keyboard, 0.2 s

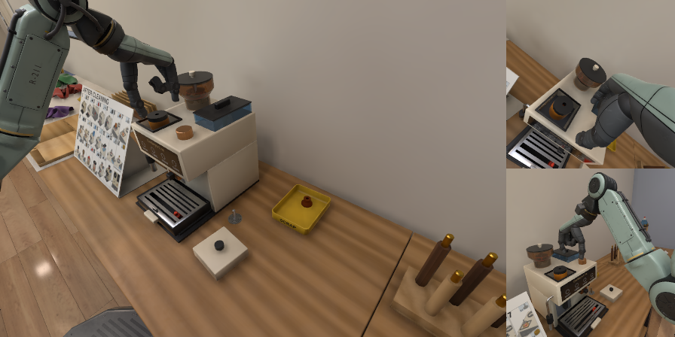R -243 231 592, 2 100 3, 60 -3 80, 51, tips 19 8 149, 19 104 150, 8 53 90, -13 48 79. Camera 1309, -3 60 80, 100 6 0

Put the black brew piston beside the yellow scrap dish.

> a20 f6 w32
